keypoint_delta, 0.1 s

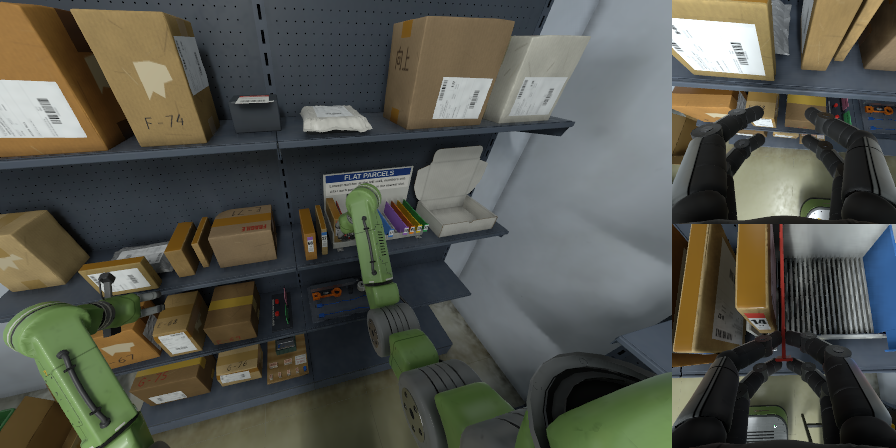R 45 517 628, -11 85 52, 97 -2 23, 0, tips 18 -7 146, 18 7 145, -18 10 147, -18 -10 147. L -530 554 360, -19 73 66, 96 0 28, 45, tips 18 30 147, 18 -31 147, -18 -31 147, -18 31 147. Base. Head -14 37. Camera 1648, 0 60 80, 100 0 0

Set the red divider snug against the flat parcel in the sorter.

R495501499500500500499500500t500516491i500476486m500470483r500530483 L500500500505499501497500499t500500500i500500500m500500500r500500500 B500500500
